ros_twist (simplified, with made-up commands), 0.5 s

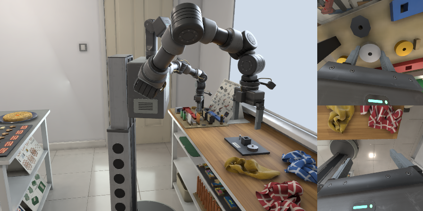R 460 -419 320, 0 0 -100, 48 -88 0, 110. L 342 773 26, 0 1 -100, -24 -97 -1, 57. Base. Camera 241 -1382 629, -11 96 -26, 99 11 0

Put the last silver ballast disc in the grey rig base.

right_twist: {linear: {x: 0.000, y: 0.000, z: 0.000}, angular: {x: 0.00, y: 0.00, z: 0.00}}
right_gripper: {position: 0.110}
left_twist: {linear: {x: 0.087, y: -0.116, z: 0.107}, angular: {x: 0.00, y: 0.00, z: 0.00}}
left_gripper: {position: 0.047}
cmd_vel: {linear: {x: 0.000, y: 0.000}, angular: {z: 0.000}}
